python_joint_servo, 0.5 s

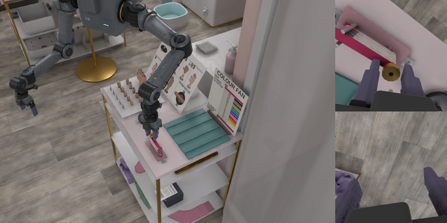R joints 16 1 3 76 -8 -92 5, 526 -261 697, 0 0 -100, 0 -100 0, 94. L joints 85 75 -102 83 -74 1 92, 428 561 857, 0 0 -100, -10 -99 0, 34. Torso joints 477. Base. Camera 1297 1164 2097, -60 -36 -71, -51 86 0
right.servo_j([0.283, 0.010, 0.058, 1.326, -0.144, -1.609, 0.085])
right.gripper.move(0.094)
left.servo_j([1.491, 1.311, -1.781, 1.448, -1.286, 0.014, 1.611])
left.gripper.move(0.034)
torso.move(0.477)
base.move(0.000, 0.000, 0.000)

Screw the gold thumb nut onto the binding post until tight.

right.servo_j([0.283, 0.010, 0.058, 1.328, -0.144, -1.611, 0.085])
left.servo_j([1.445, 1.313, -1.720, 1.444, -1.301, 0.004, 2.596])
left.gripper.move(0.000)
